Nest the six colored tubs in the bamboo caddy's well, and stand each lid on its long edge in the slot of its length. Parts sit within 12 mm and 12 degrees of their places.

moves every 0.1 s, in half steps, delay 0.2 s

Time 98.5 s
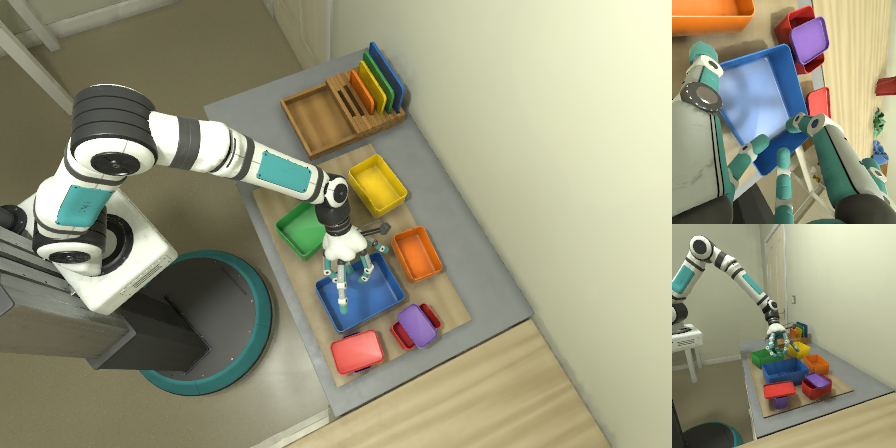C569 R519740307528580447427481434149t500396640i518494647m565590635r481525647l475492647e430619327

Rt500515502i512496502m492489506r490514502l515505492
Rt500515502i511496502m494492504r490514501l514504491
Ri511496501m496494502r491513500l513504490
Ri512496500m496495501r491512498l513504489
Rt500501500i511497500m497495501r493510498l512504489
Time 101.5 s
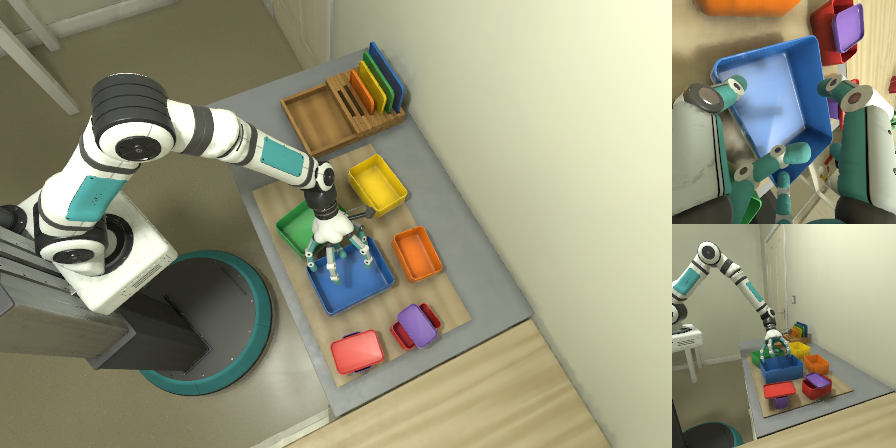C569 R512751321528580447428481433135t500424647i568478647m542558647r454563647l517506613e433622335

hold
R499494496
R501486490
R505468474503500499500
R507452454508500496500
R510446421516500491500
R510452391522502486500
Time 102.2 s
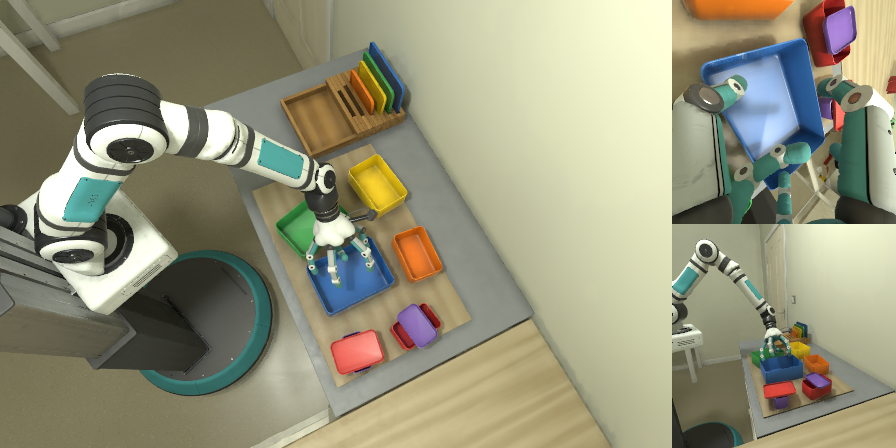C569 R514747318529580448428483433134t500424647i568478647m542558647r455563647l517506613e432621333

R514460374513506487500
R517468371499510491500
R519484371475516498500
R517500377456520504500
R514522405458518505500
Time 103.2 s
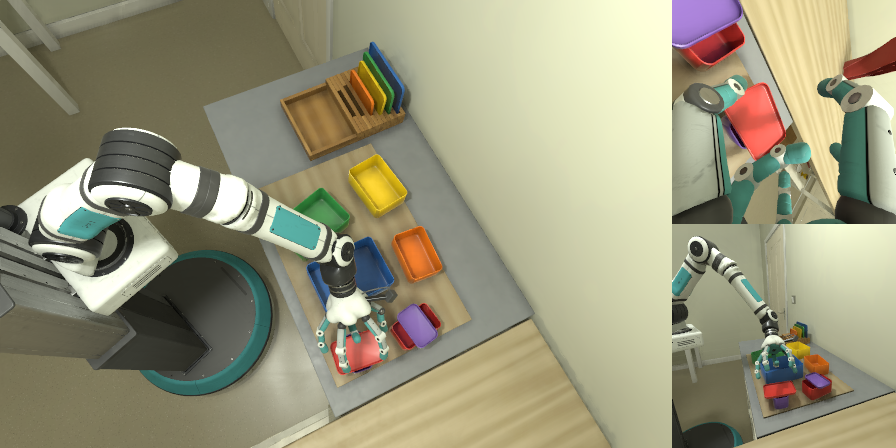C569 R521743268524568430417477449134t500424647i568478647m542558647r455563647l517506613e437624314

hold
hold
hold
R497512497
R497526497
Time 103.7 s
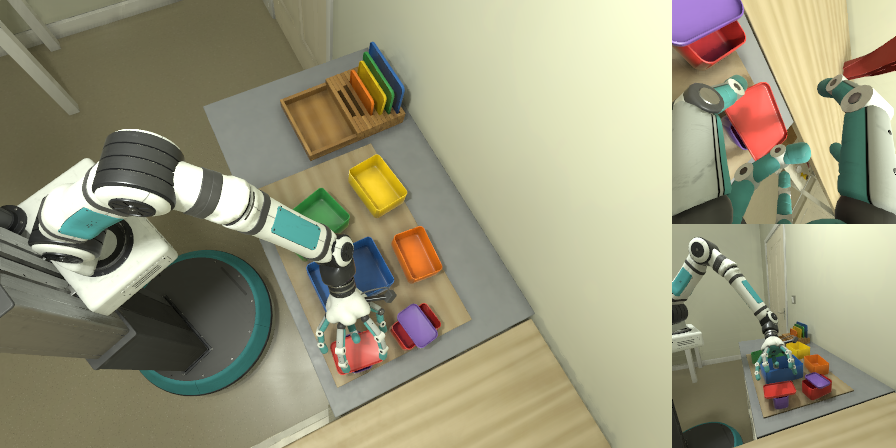C569 R521744268524567430417477449134t500424647i568478647m542558647r455563647l517506613e438625314

R497534497
R496536499
R496534499
R498528499
R498518499
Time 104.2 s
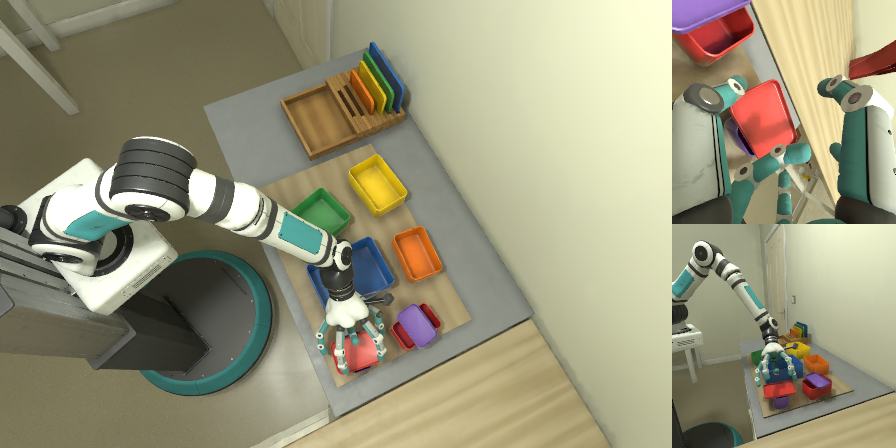C569 R520752268524567430417477449134t500424647i568478647m542558647r455563647l517506613e442628314

R498512499
hold
R497500501
hold
hold
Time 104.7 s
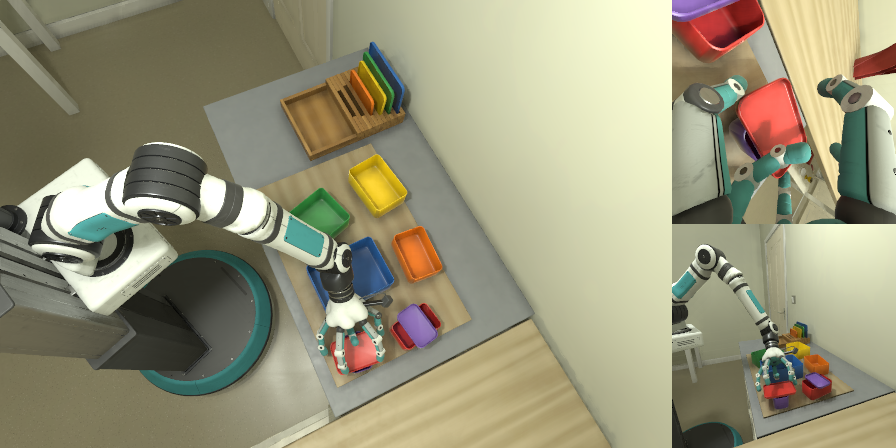C569 R521756268524567430417477449134t500424647i568478647m542558647r455563647l517506613e445631314

R496498499t500509500r505492501
hold
Rt500507500r505493500
Rt500503500r504494499
Rt500504500r504493499
Rt500505501r505491500
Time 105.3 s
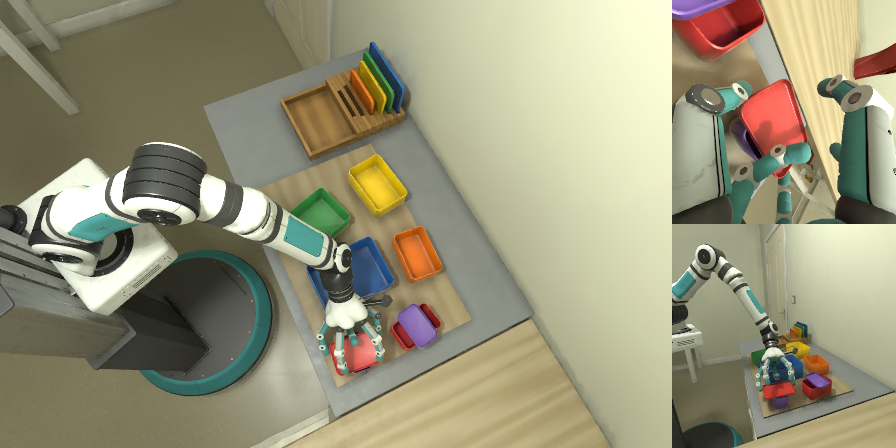C569 R520756268525567430417477449126t500431646i568478647m542558647r458558647l517506613e445631314

Rt500506501r506487500
Rr507484500
Rt500507501r507484500
Rr506483500
hold
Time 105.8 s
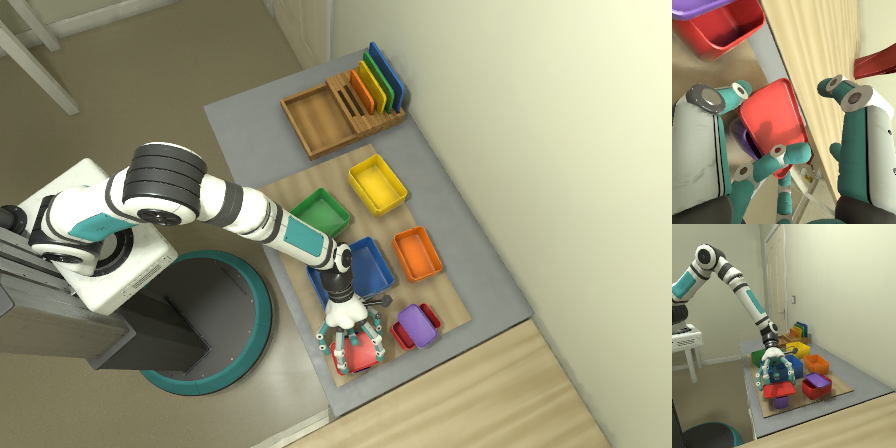C569 R520756268524567430417477449125t500430647i568478647m542558647r460556646l517506613e445631314

hold
R498486499
R497474501
R497454508499498497500
R495438520498492495500
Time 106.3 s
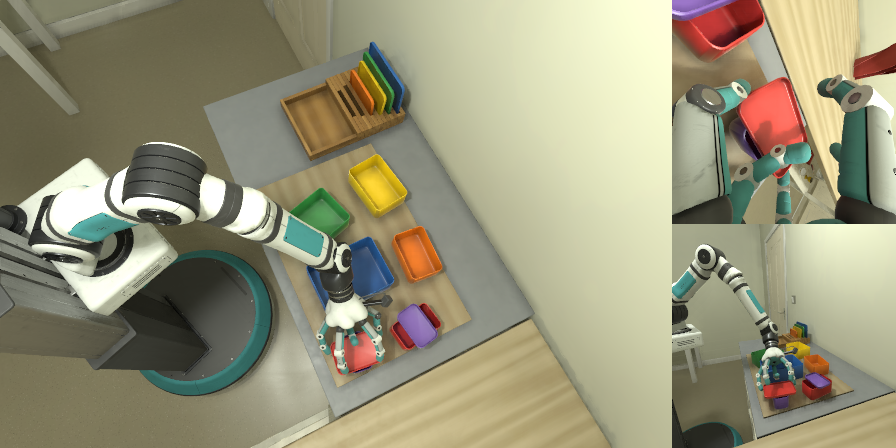C569 R520755268524567430417477449125t500429647i568478647m542558647r459554646l517506613e444631314

R492430552494478498500
R491434586492462504500
R492450609489442509500
R491466618484430516500
R492480616479422518500
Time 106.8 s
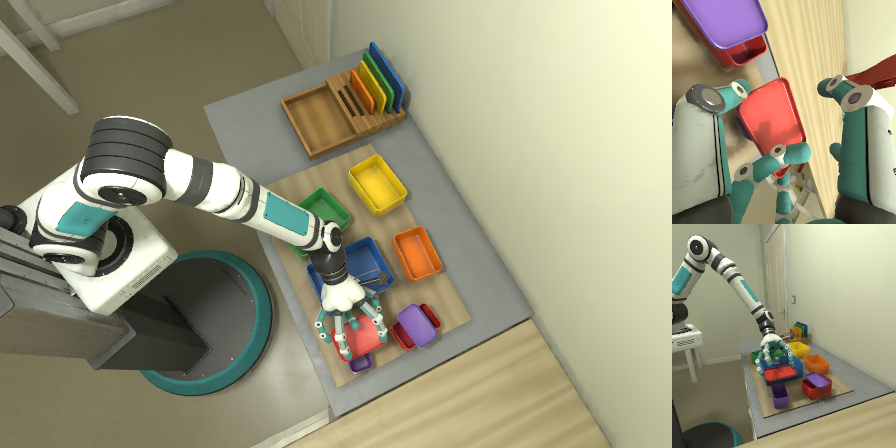C569 R520740279536565433426476437125t500429647i568478647m542558647r459554646l517506613e433620318

R494488610476420519500
R493494606476418519500
R493496606474418519500
R492496607473418516500
R494494608471418515500
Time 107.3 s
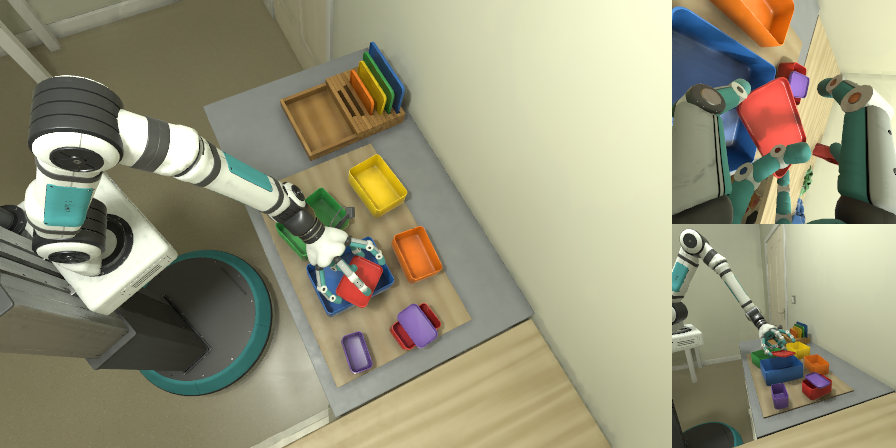C569 R519735310566562457487453413125t500429647i568478647m542558647r459554646l517506613e421612325

R496494609468418512500
R496494609467418510500
R496494611466420507500
R498492609465420505500
R500492610463420502500
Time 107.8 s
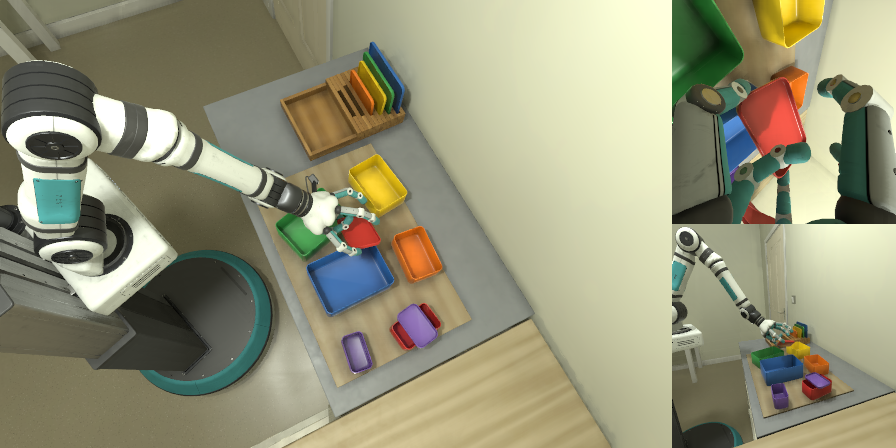C569 R518734340576564493551434445125t500429647i568478647m542558647r459554646l517506613e415609328

R499492608462420500500
R499492608459422496500
R499494608456424493500
R498494609455424491500
R497492607456426487500
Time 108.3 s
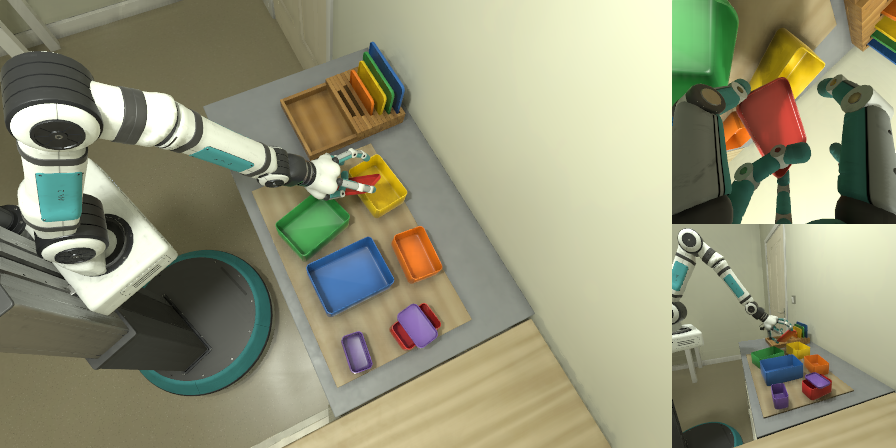C569 R517732370569568523566427517125t500429647i568478647m542558647r459554646l517506613e414610332

R497492607455428484500
R495494606453428482500
R495494606455430478500
R496494604455432476500
R494494595458440475500
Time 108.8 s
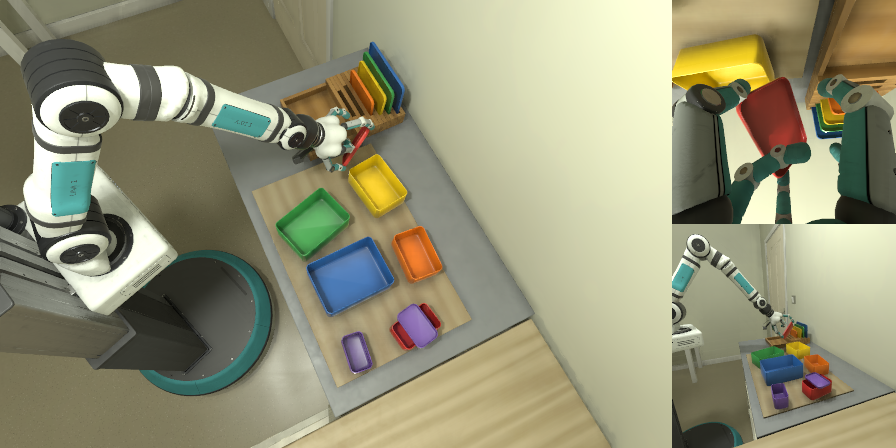C569 R516731399558574535524444579125t500429647i568478647m542558647r459554646l517506613e417613340

R495496587460446474500
R496500592463448472500
R497506607462448470500
R498518616464450470500
R502536611472460476500
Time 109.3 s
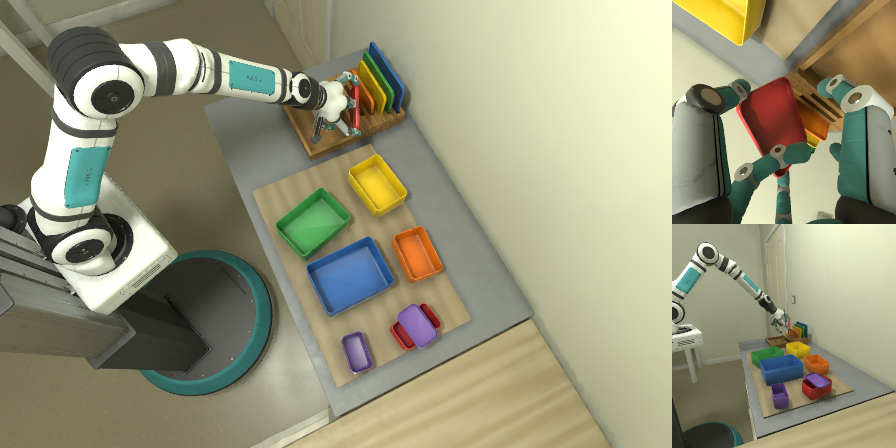C569 R515731425555575537465480592125t500429647i568478647m542558647r459554646l517506613e419619351

R505548589482472483500
R508552556490484492500
R508546526494492498500
R504532506
R502518501
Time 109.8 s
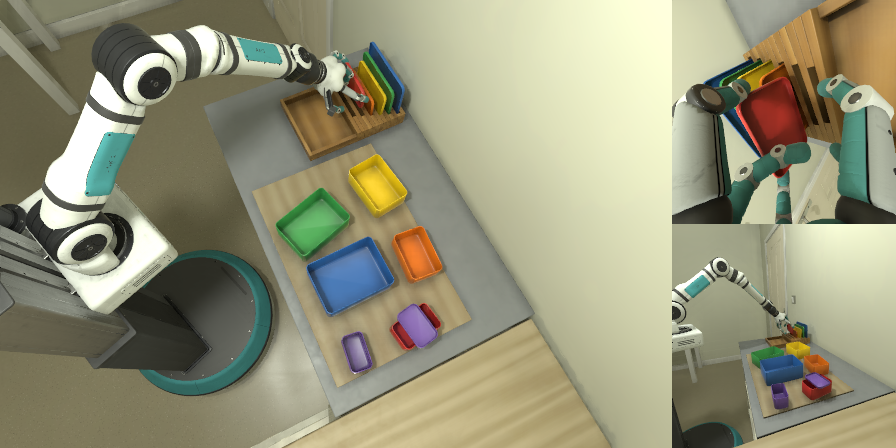C569 R515741451557573538436510576125t500429647i568478647m542558647r459554646l517506613e424633367

R501508498
hold
hold
hold
hold
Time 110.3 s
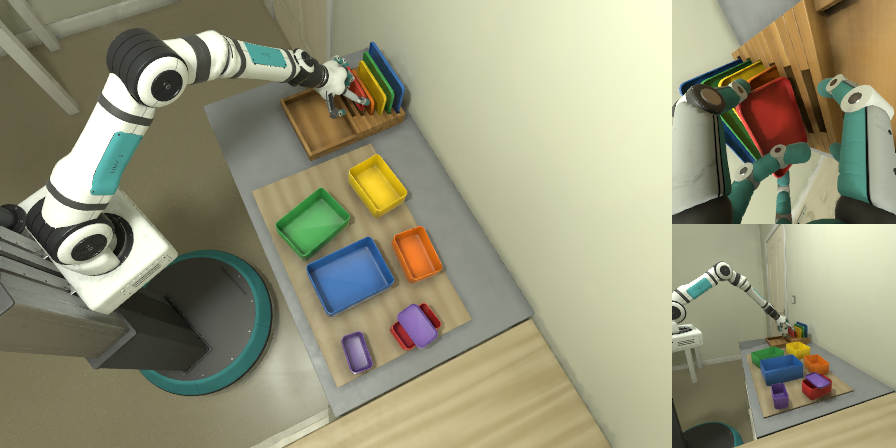C569 R516747452556574538435511576125t500429647i568478647m542558647r459554646l517506613e426637369

hold
R499498496
hold
hold
R501498496
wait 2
R499502497501500498500
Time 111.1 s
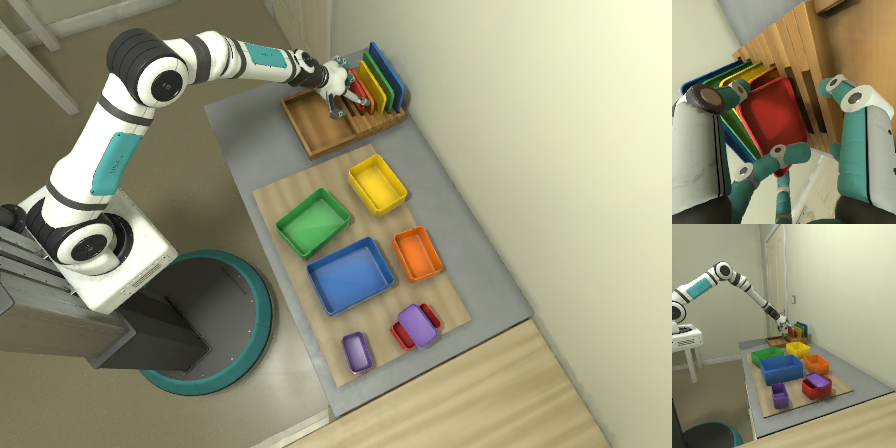C569 R516747452556574538435510576125t500429647i568478647m542558647r459554646l517506613e426637369

R499506497503500497500
R499508497
R499508497
R499508496
R499508496
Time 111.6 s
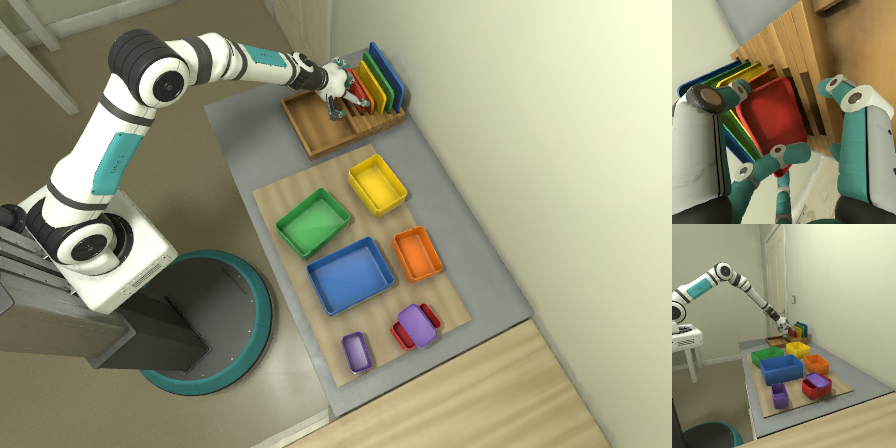C569 R516748452557572539436510576125t500429647i568478647m542558647r459554646l517506613e426638370

R503508492
R504508489
R504506489
hold
hold
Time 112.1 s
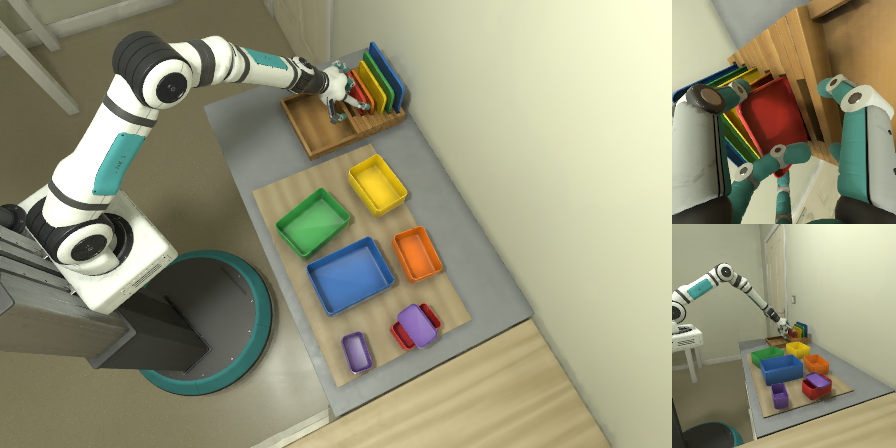C569 R517751451557572539436510576125t500429647i568478647m542558647r459554646l517506613e427639370

hold
R499506497
R499514497
R496522501495500496500
R494524504489500494500
R494526506487500494500
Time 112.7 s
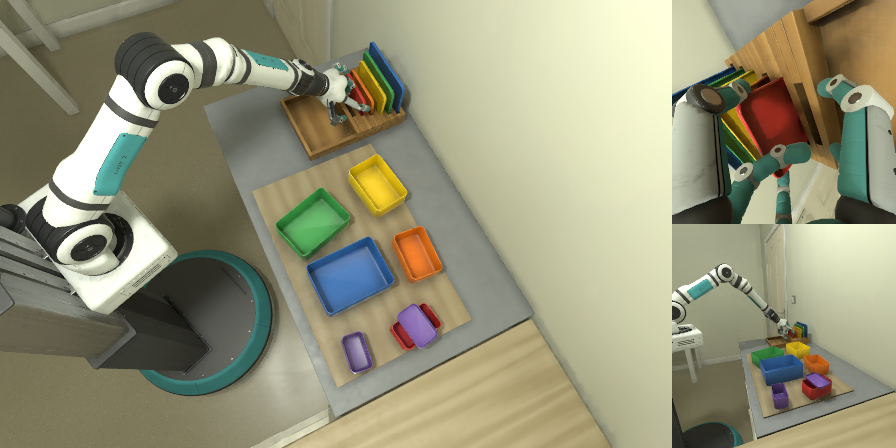C569 R517753451557573539436510576125t500429647i568478647m542558647r459554646l517506613e428640370

R495522507487500494500
R497516503
R498512499
hold
hold
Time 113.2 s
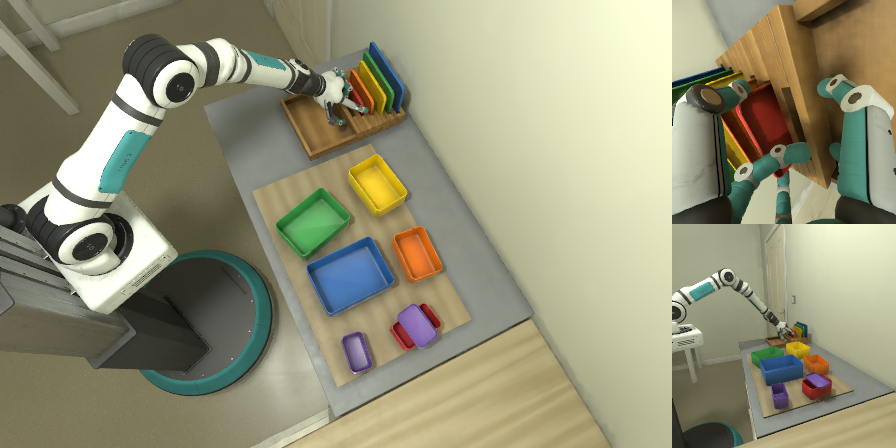C569 R516759452561573532436521574125t500429647i568478647m542558647r459554646l517506613e428645375

hold
Rt500489499r495507500
Rt500487498r494508499
Rt500485497r493510499
Rt500493499r495508499
Rt500504501r499503501
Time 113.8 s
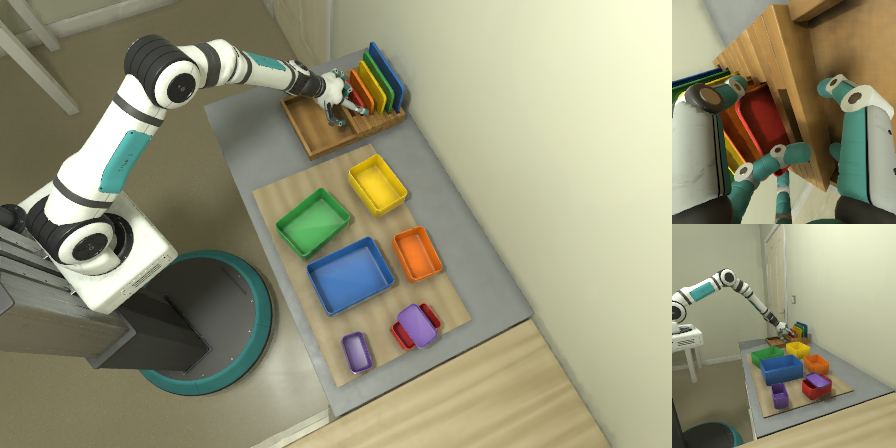C569 R516760452561573532436520574133t500421646i568478647m542558647r457558647l517506613e428646375

Rt500509502r501500501
Rr502498501
Rt500505501
hold
hold
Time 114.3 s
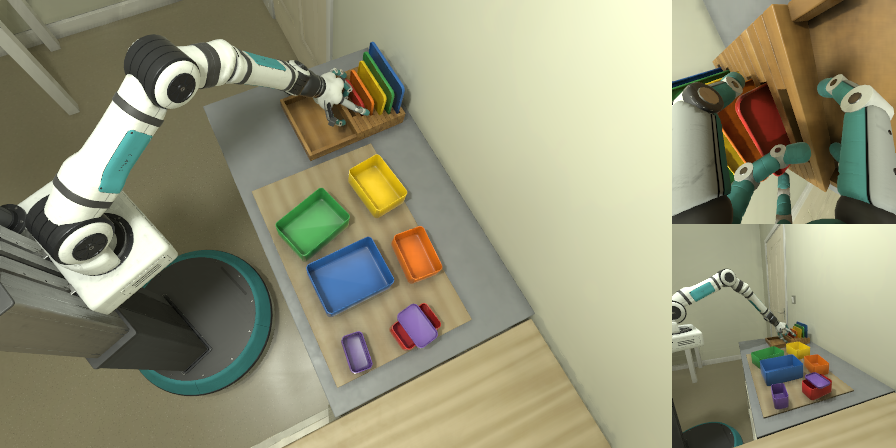C569 R516760452561573532436520574137t500422646i568478647m542558647r453564647l517506613e428646375

R499488497
R498474495
R494450492
R497432484502502501500
R507420454504508506500
R518420417507516511500
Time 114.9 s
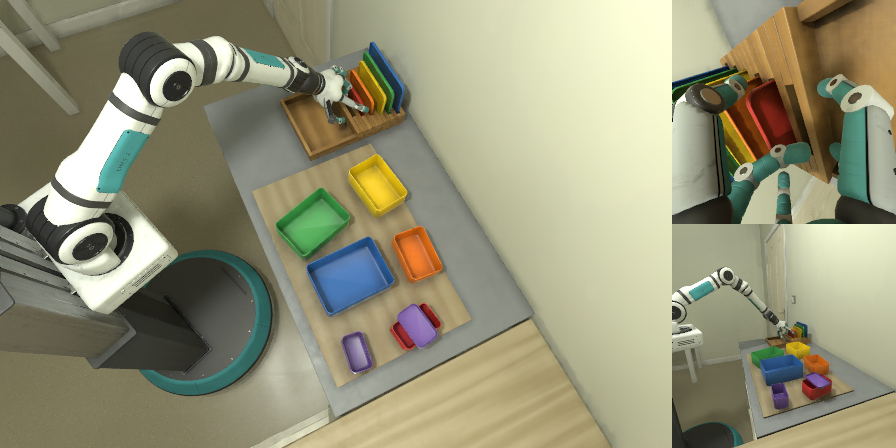C569 R515755452561573532436520574135t500424647i568478647m542558647r454563647l517506613e427642373

R528438389513528517500
R531462373518538521500
R534480366524550527500
R532488365527560531500
R532494365529566531500
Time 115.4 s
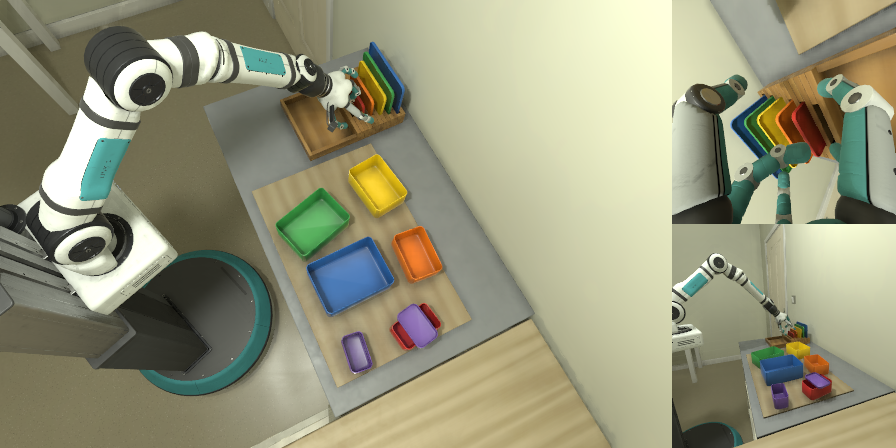C569 R520738430558577528450506587135t500424647i568478647m542558647r454563647l517506613e424627359

R533496363530570529500
R533498361531570526500
R533496363535570523500
R533496363536572519500
R533496361536572517500
